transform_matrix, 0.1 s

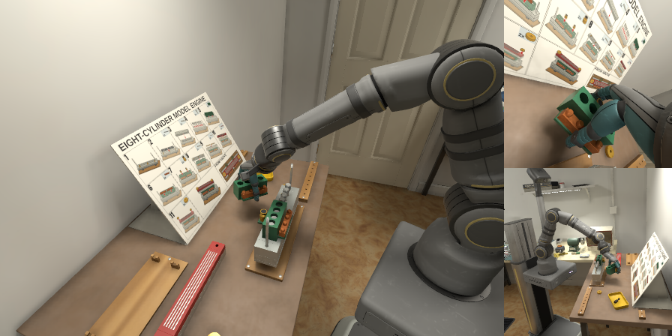R 529 109 83, 1 0 -100, 94 -35 0, 68, tips 13 0 106, 20 81 106, 5 81 106. Base. Camera 151 532 521, 55 -63 -54, -76 -65 -1
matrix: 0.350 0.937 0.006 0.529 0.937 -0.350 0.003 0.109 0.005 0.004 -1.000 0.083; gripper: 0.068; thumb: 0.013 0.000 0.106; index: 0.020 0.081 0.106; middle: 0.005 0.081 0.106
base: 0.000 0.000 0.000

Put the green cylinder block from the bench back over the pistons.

matrix: 0.169 0.986 -0.005 0.492 0.986 -0.169 -0.003 0.114 -0.004 -0.005 -1.000 0.136; gripper: 0.054; thumb: 0.014 0.017 0.107; index: 0.019 0.072 0.107; middle: 0.005 0.072 0.105
